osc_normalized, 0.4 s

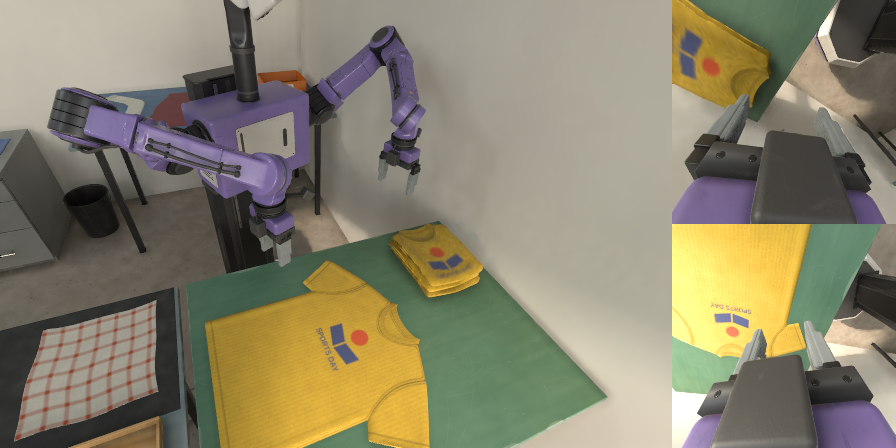R 450 -217 221, 0 0 -100, -100 0 0, 56. L 452 223 222, 0 0 -100, -100 0 0, 94. Base. Camera 941 -527 789, -53 55 -64, 69 72 4

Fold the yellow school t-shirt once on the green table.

[0.000, 0.000, 0.000, 0.000, 0.000, 0.000, -0.19, -0.002, 0.001, 0.000, 0.000, 0.000, 0.000, -1.00, 0.075, -0.008, -0.338]
